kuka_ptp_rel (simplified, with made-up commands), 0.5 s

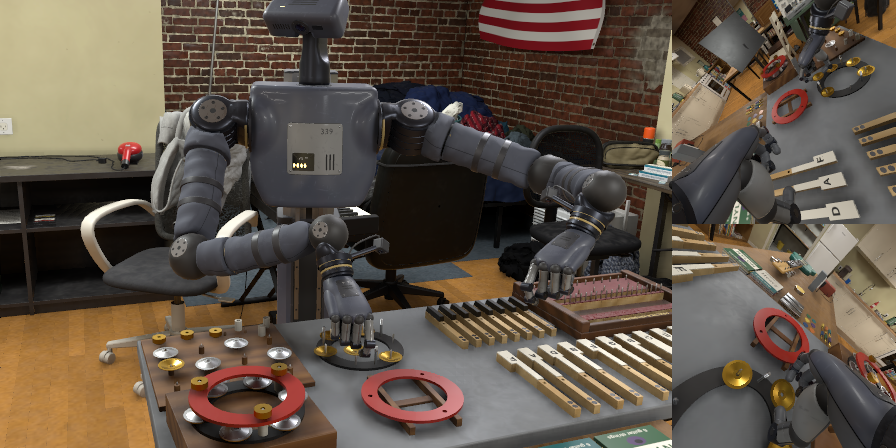R joints 41 8 -59 97 13 -83 45, 532 54 29, 3 0 -100, 96 29 3, 23, tips 16 20 107, 17 72 108, 6 44 64, -10 43 57, -22 42 52. L joints 55 63 -46 79 102 -75 -53, 559 385 132, 0 0 -100, -50 87 0, 31, tips 16 -15 107, 16 -79 108, 6 -44 74, -9 -40 66, -21 -39 59. Torso joints 672. Base. Camera 1655 -98 584, -96 9 -27, 9 100 3

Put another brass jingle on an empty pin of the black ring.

R: PTP_REL {A1 -1.03, A2 -0.18, A3 -0.65, A4 -2.04, A5 -1.03, A6 2.26, A7 0.06}
R: GRIP(7.7)
L: GRIP(30.6)
